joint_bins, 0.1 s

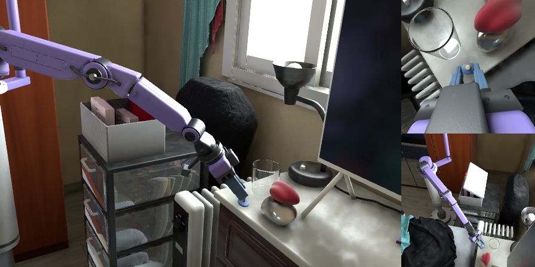R joints 26 -33 98 26 22 20 -29, 767 38 18, 58 19 -79, 31 -95 -1, 28. Camera 842 -845 496, -20 92 -34, 97 23 5

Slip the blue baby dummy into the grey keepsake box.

120 137 133 121 128 130 127 76
